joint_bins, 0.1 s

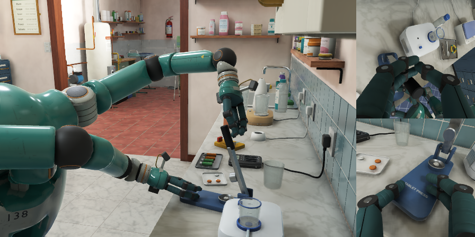R joints 120 -19 -103 72 -159 72 16, 392 374 872, 78 52 -34, 59 -78 18, 37, tips 0 -27 146, 12 26 147, -12 27 147. L joints 96 106 -65 96 -49 66 -83, 522 373 1076, 39 -50 -78, -17 -87 47, 0, tips 0 6 144, 12 -2 146, -12 -2 145. Torso joints 421. Camera 833 -468 1333, -49 84 -24, 86 51 0

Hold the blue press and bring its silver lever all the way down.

127 127 128 126 130 128 127 71 128 128 128 128 128 128 128 128 128 127 128 128 128 129 127 127 0 128 128 128 128 128 128 128 128 128 128
